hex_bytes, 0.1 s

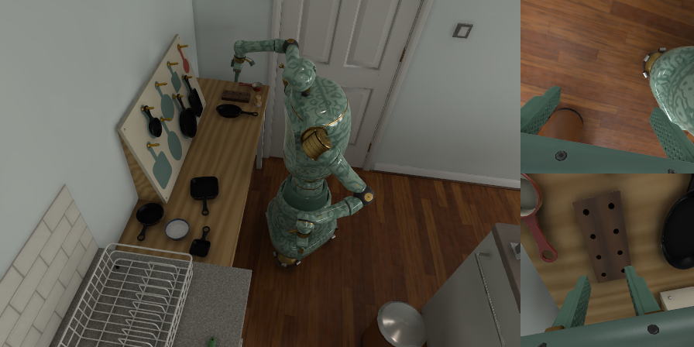R -92 1288 1992, -12 99 1, -13 0 -99, 43. L 249 1522 934, -2 100 0, 9 0 100, 110. Base. Camera 2218, 3 73 68, 100 -4 0

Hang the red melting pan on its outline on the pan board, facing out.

87C71086C8058C37E09B8800800800800800800000800800800
